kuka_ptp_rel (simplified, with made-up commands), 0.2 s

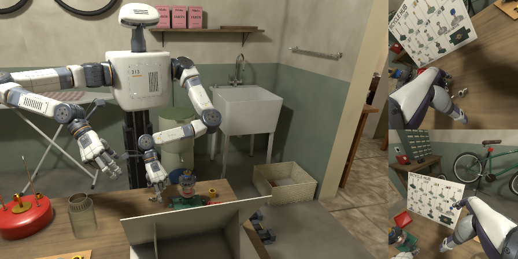R joints 93 77 -104 122 -120 34 -98, 524 -236 1048, 9 56 -82, 99 -17 0, 96, tips 15 -11 124, 24 102 126, 6 105 125, -10 40 66, -21 39 59. L joints 53 6 -100 97 15 -91 105, 419 -80 801, 0 0 -100, -100 -9 0, 71, tips 15 12 123, 15 -104 124, 6 -43 74, -10 -41 66, -22 -39 59. Torso joints 760. Base. Camera 1230 -329 1470, -81 44 -40, 47 88 1

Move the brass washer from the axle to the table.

R: PTP_REL {A1 -0.02, A2 -0.05, A3 0.00, A4 0.01, A5 -0.10, A6 0.02, A7 0.10}
L: PTP_REL {A1 1.42, A2 1.48, A3 1.36, A4 2.72, A5 1.36, A6 -1.47, A7 -0.81}
L: GRIP(53.0)
L: SET_thumb({thumb_x 0.0, thumb_y -10.5, thumb_z 0.4})
L: SET_index({index_x 0.0, index_y 11.2, index_z 0.3})
